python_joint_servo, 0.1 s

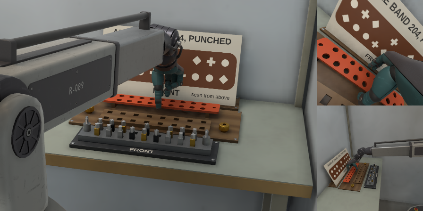R joints -14 81 264 7 -45 -11, 863 229 34, 0 0 -100, 93 37 0, 71, tips 15 4 122, 23 89 123, 6 90 123, -9 31 78, -18 32 70. Torso joints 696. Base. Camera -280 -465 604, 78 48 -41, 53 -84 3
arm.servo_j([-0.238, 1.417, 0.264, 0.117, -0.777, -0.200])
arm.gripper.move(0.071)
arm.move_thumb(0.015, 0.004, 0.122)
arm.move_index(0.023, 0.089, 0.123)
arm.move_middle(0.006, 0.090, 0.123)
arm.move_ring(-0.009, 0.031, 0.078)
arm.move_little(-0.018, 0.032, 0.070)
torso.move(0.696)
base.move(0.000, 0.000, 0.000)

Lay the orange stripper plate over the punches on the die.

arm.servo_j([-0.237, 1.405, 0.266, 0.119, -0.765, -0.202])
arm.gripper.move(0.067)
arm.move_thumb(0.015, 0.006, 0.122)
arm.move_index(0.023, 0.086, 0.123)
arm.move_middle(0.006, 0.088, 0.123)
arm.move_ring(-0.009, 0.031, 0.077)
